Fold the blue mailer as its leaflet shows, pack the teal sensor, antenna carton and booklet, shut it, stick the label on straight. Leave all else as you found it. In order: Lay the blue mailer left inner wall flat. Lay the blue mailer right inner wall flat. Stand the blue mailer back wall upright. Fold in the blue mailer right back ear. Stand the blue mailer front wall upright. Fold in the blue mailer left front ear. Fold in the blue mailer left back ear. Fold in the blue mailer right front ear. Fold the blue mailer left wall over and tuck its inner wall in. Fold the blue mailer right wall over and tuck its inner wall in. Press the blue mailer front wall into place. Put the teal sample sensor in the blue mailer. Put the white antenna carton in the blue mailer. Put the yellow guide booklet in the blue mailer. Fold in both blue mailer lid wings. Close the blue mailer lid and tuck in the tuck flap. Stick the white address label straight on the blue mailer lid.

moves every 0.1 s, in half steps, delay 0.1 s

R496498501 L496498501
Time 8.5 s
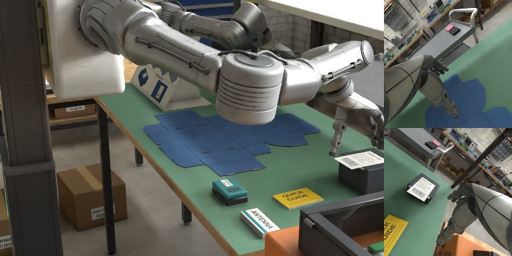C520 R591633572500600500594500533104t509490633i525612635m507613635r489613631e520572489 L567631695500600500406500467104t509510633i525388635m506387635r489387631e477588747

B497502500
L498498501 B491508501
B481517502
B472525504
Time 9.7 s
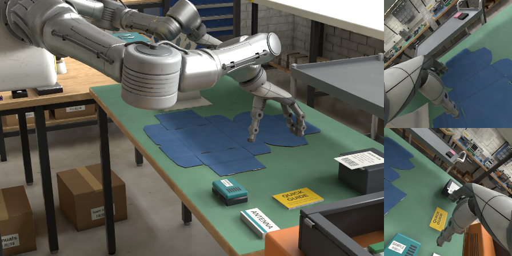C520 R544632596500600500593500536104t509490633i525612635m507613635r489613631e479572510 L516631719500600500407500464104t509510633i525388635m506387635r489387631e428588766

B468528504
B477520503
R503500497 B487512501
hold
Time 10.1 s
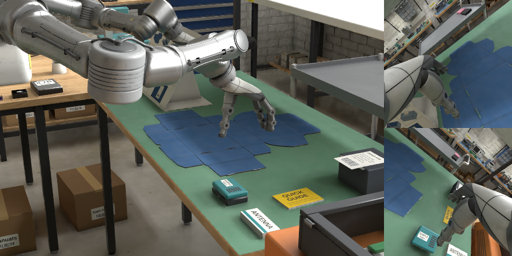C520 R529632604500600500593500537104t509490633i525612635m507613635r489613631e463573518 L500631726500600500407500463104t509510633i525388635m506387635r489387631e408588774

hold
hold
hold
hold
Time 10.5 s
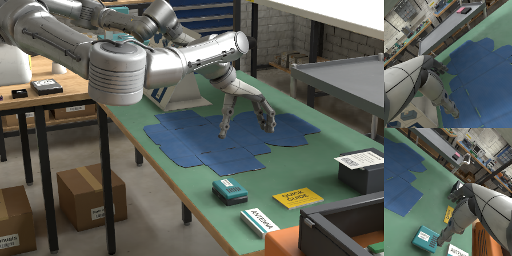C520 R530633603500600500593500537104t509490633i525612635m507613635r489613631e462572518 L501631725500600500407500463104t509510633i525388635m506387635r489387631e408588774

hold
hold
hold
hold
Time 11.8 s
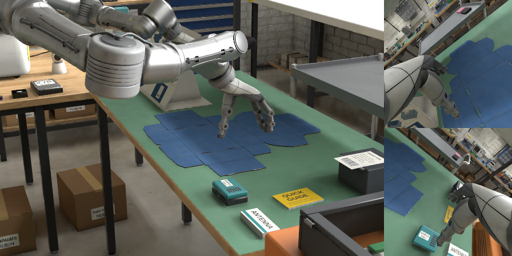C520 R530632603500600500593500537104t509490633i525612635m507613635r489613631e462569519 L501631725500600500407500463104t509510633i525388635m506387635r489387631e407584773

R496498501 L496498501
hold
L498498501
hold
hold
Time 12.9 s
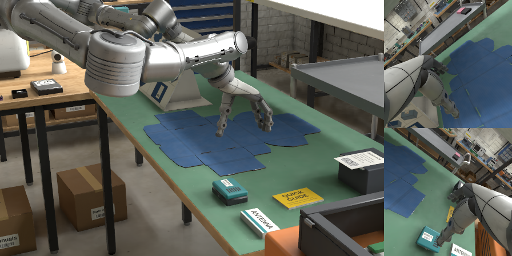C520 R527633607496600507594502535104t509490633i525612635m507613635r489613631e462569520 L501631726500600500407500463104t509510633i525388635m506387635r489387631e407584773

R463488572545520528500e509512512
R457480584552526536500e509516514
R456470593560530546500e510520515
R458454599567536554500e511520517
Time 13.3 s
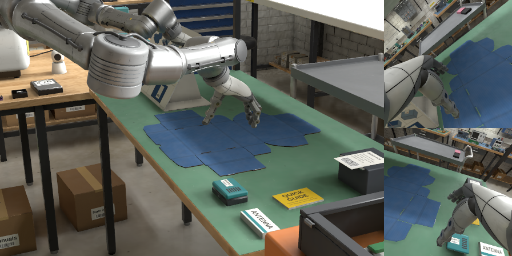C520 R519630624478589540597514522104t509490633i525612635m507613635r489613631e464571522 L500631726500600500407500463104t509510633i525388635m506387635r489387631e407584773

R466442598571544563500e512522521
R478430596573550575500e510530522
R493422590576554585500e511530524
R514416578578560595500e512530526
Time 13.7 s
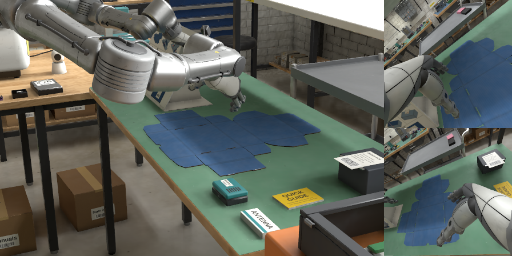C520 R513616645466542584585552508104t509490633i525612635m506613635r489613631e466575526 L500631726500600500407500463104t509510633i525388635m506387635r489387631e407584773

R536420561575564604500e512530526
R557432545574566613500e512532527
R575448530573568620500e514530531
R587468516574570628500e513532534
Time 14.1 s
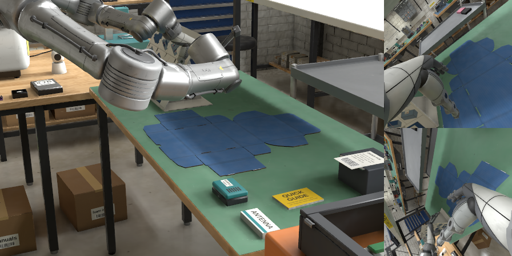C520 R523598658503478598531593520104t509490633i525612635m506613635r489613631e469580531 L500631726500600500407500463104t509510633i525388635m506387635r489387631e407584773

R590482511576570634500
R580494515578570640500
R565508519577568642500
R549530522575566643500
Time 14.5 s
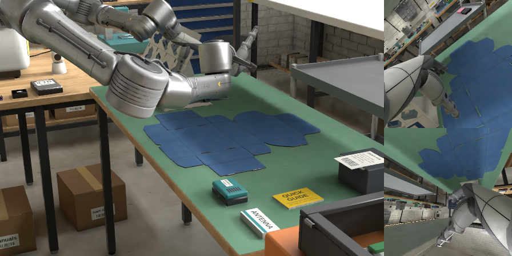C520 R544595659574473562467566568104t509490633i525612635m506613635r489613631e472585539 L500631726500600500407500463104t509510633i525388635m506387635r489387631e407584773

R540552517567566639500
R541574506559572634500
R541584491549578625500e528508558
R533588481538584614500e530500557
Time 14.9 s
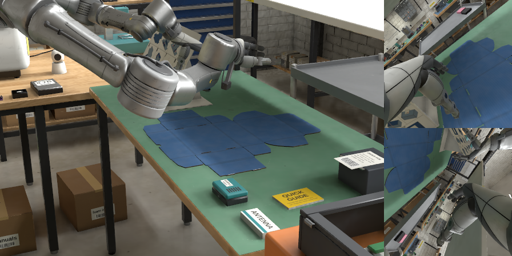C520 R554607660591532525473500596104t509490633i525612635m506613635r489613631e475588547 L500631726500600500407500463104t509510633i525388635m506387635r489387631e407584773

R521584475530586604500e530494557
R502576478524584593500e527492556
R487566481518580583500e526490552
R474554486512574572500e523490551
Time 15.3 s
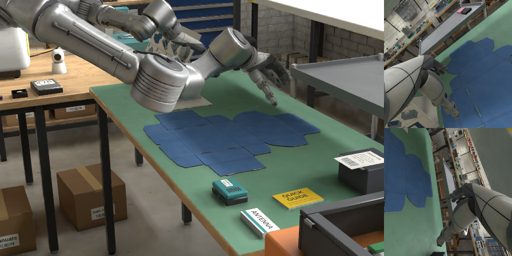C520 R557629654543590494548483586104t509490633i525612635m506613635r489613631e482588559 L501631726500600500407500463104t509510633i525388635m506387635r489387631e407584773

R467542491507566564500e522488547
R465532492503558554500e518488542
R464524494500550545500e515494539
R467514497496542536500e513492534
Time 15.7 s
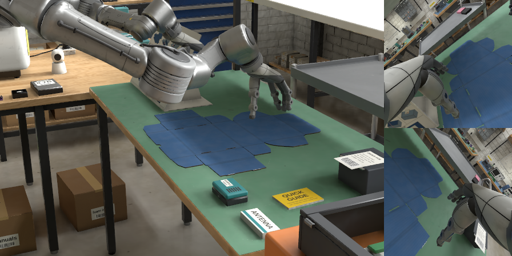C520 R549638652500599490581506558104t509490633i525612635m506613635r489613631e484586565 L500631726500600500407500463104t509510633i525388635m506387635r489387631e407584773

R473510497495532527500e511492528
R480504499496522518500e508492521
R487500499497512510500
hold
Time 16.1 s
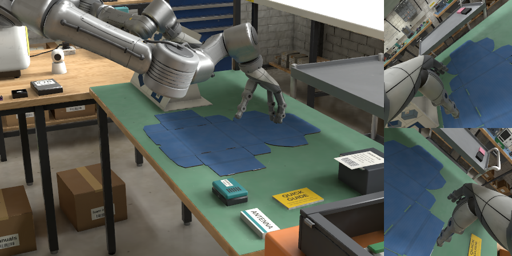C520 R543641652477597491590524537104t509490633i525612635m506613635r489613631e486585569 L500631726500600500407500463104t509510633i525388635m506387635r489387631e407584773

R497498499
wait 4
R496496500
hold
hold
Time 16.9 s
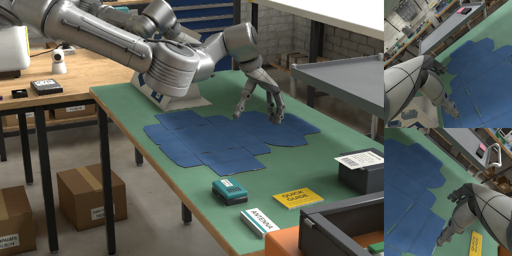C520 R542641652476597490590526535104t509490633i525612635m506613635r489613631e486585570 L500631726500600500407500463104t509510633i525388635m506387635r489387631e406584773

hold
Lm500501500
Li497500500m499516499r500509501
Li494500500m498543486r499540495
Li493500500m500559461r500566467
Li494500500m501547449r500557446
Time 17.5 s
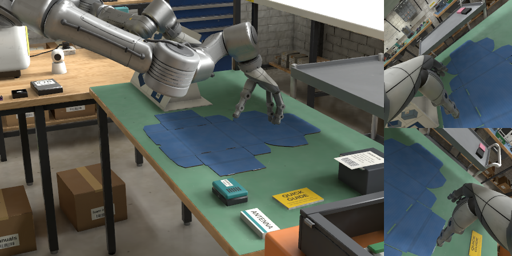C520 R542641652476597490590526535104t509490633i525612635m506613635r489613631e486585570 L500631726500600500407500463091t509510633i521388635m505418628r488413630e406584773

Lm502522460r502529451
Lr501506473
Lr501502491
Lr500499495
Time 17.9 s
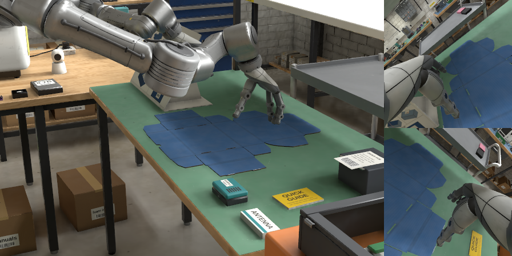C520 R542641652476597490590526535104t509490633i525612635m506613635r489613631e486585570 L500631726500600500407500463074t509510633i516388634m506453581r489457576e406584773

hold
hold
Ri499500500m500494500r500499500 Lr500500499
Ri496500500m499469495r499481501
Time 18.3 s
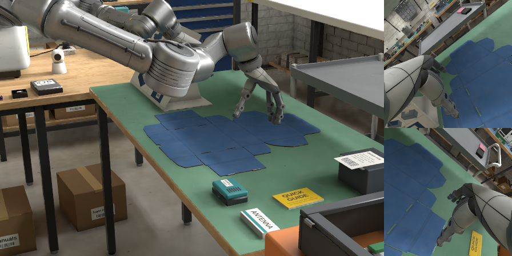C520 R542641652476597490590526535104t509490633i525612635m506612635r489613631e486585570 L500631726500600500407500463074t509510633i516388634m506453581r489456572e406584773

Ri493500500m499443473r499449488
Ri493500500m500444454r500434456
Rm501467453r501452446
Rm500490471r502481457
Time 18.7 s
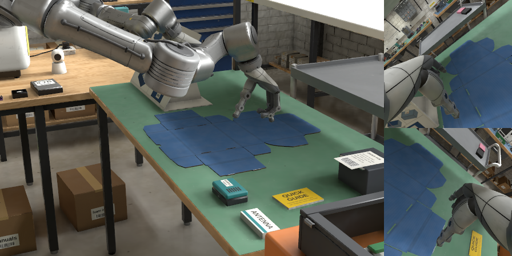C520 R542641652476597490590526535074t509490633i517611634m506549592r488545593e486585570 L500631726500600500407500463074t509510633i516388634m506453581r489457571e406584773

Rm501499490
Rm500500496r501499493
Rr500501495
hold
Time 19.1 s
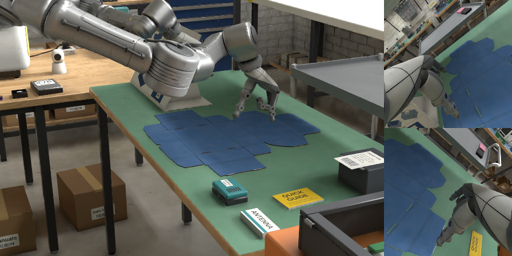C520 R542641652476597490590526535074t509490633i517612634m506548581r490543573e486585570 L500631726500600500407500463074t509510633i516388634m506453581r489457571e406584773

hold
hold
Rt500503501i499497501 L499500520499500503500t500497501i500503501
R497500499i500494501 L502502540498500505500t501496501i500506502
R497502499t501506500i500494501 L502506551496500508500t501494500i500506501
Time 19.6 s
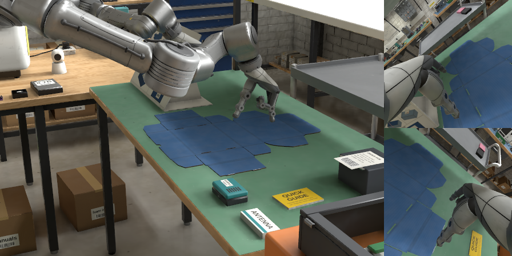C520 R542641652476597490590526535073t509490633i517612634m506548580r489544571e486585570 L501631727499600500407499463073t509510633i516388634m506453581r489457571e406583773

R497504499t500508502i500491502m500499499r500500499 L500508547496500508500t500493502i500510502m500500498r500500499
R497506499t500499500i500499500m500499500r500499500 L502512544496500508500t500501500i500500499m500500499r501500500
R497508499t500500499i500496500 L501514542498500507500t500499500i500501500r500500501
R497508499t501503499m500500501r500500501 L501518538498500505500t501496499i500501499m500500501r500500501
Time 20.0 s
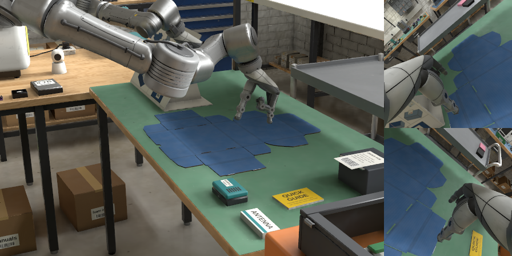C520 R542642652476597490590526535063t509495635i516603636m506547580r489543571e486585570 L501634738493600497407492463064t510504635i516396636m506453579r490457571e403581776

R497510499t502508499i500497499 L501522536498500505500t501492499i500506500
R497514499t502510500i500496500 L502526533496500508500t501492500i500504500
R497516499t502509499i500495500 L500526530496500508500t502492498i500505500
R498516501t501505500i500494499 L501528525498500507500t501496500i500504500
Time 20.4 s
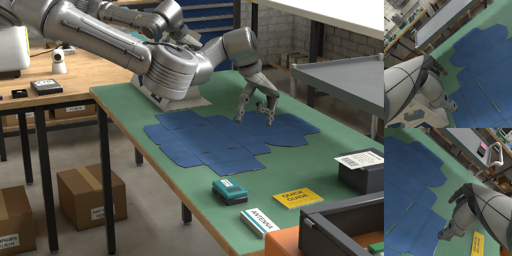C520 R542645652476597490590526535052t511504634i516599635m506547580r489544572e485587570 L501639745487599495408486464053t511496634i516401636m506453580r489457572e402581777

R498516501t501505497i500494497 L501530525498500507500t501496498i500505498e509500495
R497518499t501505495i499495496 L501532521498500507500t501495496i500504498
R497520499i499495495 L503534518498500505500t501495495i500505496
R497522499t501504495i500495495 L500536513496500506500t501495495i500505495
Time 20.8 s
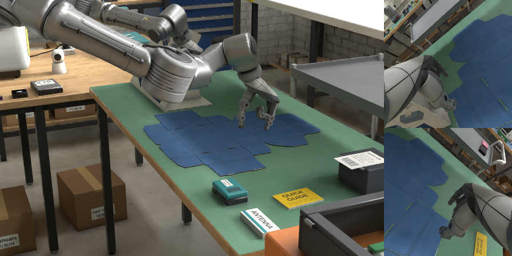C520 R542649652476597490590526535041t513512630i516591632m506547580r489544572e485589571 L502646750482598493409481464043t512489631i516407634m506453580r489457572e404582776

R497522499t501504495i500495495 L500536511498500507500t501496495i500506494
R497524499t501504495i500496495 L501536508498500507500t501496495i500505494
R499528498502500499500t501503496i500496496 L502538506498500505500t501496496i500504495
R499536498t501502497i501496497 L501544502t501497497i500504496
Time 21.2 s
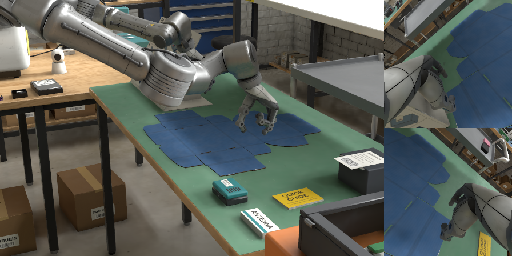C520 R542654652476597490590526535033t514517625i516585626m506547580r489544572e484591571 L502653752477597491410476464034t514484625i516414627m506453580r489457572e405584774

R498544501t500502499 L498550501501500502500i500504498
R497550499 L499550498
R498546501t500502502i500498500 L498544501t500499500
R498528501t500506501i501492498m500500498r500500498 L497526499t499500502i500502499
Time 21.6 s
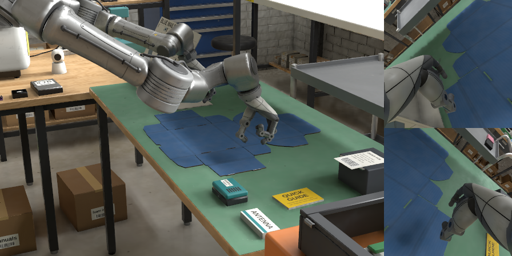C520 R542664652476597491590526536029t514519622i517581623m506547580r489544572e481596574 L503664753475596490410473465029t514481622i517419624m506453580r489457572e407590769

Rt500500499i499500500m501500500r500500499 L497508499t500494501i501508498m500500498r500500498
R497498499t500500499i500499500 Lt500498499i500499500m500501500r500500499
Ri499504501m500500501r500500501 Lt500496498i500503499m500500499r500500499
Lt500501499i499495501m500500501r500500501
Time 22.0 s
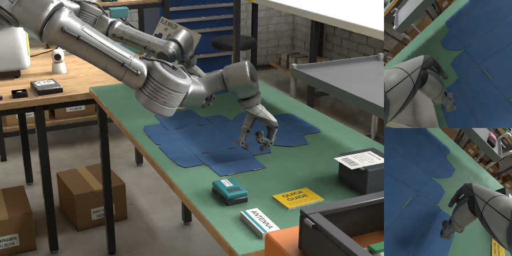C520 R542667652476597491590526536026t515521622i517578623m507547580r489544570e481597574 L503667753476597491410474465023t515478623i517424622m506453579r489457571e407591769

hold
R497498499i500501500
L497496499t500501500i500499500
hold
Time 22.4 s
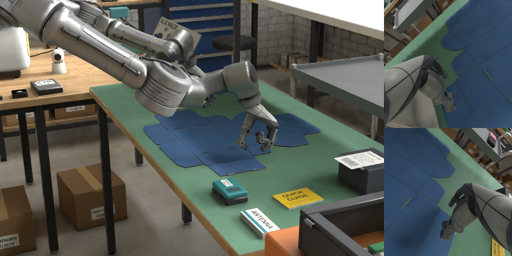C520 R542667652476597491590526536027t515520622i517580623m507547580r489544571e481597574 L503667753476597491410474465026t515479622i517419623m506453580r489457571e407591769

hold
hold
R497508499 L496506500
R496518500 L494516500e504504494
R496522500 L493522498
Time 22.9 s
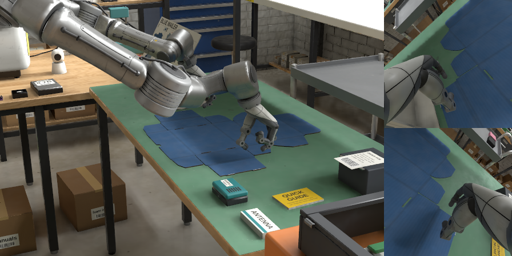C520 R542667652476597491590526536027t515520622i517580623m507547580r489544571e481597574 L502667753476597491410474465027t515479622i517419623m506453580r489457571e406591769

R496522500 L496522500
R496520500 L495522498
R495518498 L495518498
L497510497
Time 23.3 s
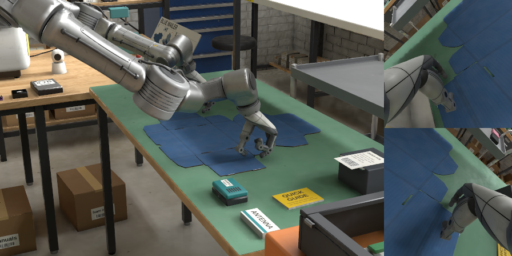C520 R542673652476597491590526536027t515520622i517580623m507547580r489544571e479600576 L502673752475596491410474465027t515479622i517419623m506453580r489457571e406593768

R497504499 L497502499
Li500500501
hold
Ri499502502
